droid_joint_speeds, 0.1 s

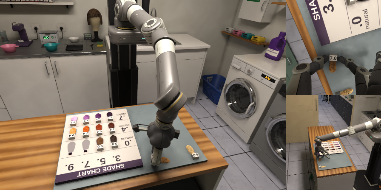R joints -14 94 -57 33 32 86 162, 789 -23 45, -8 -8 -99, -94 34 5, 33, tips 0 -29 176, 30 125 157, 0 27 178, -30 122 159. Torso joints 968. Base. Camera 1218 -208 617, -81 24 -53, 26 97 4

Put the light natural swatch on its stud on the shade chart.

[0.03, 0.06, 0.00, -0.10, 0.00, 0.00, 0.05, 0.78, 0.000, 0.000, 0.000, 0.000, 0.000, 0.000, 0.000, 0.000, 0.000, 0.000, 0.000, 0.000, 0.000, 0.000, 0.000, 0.00]
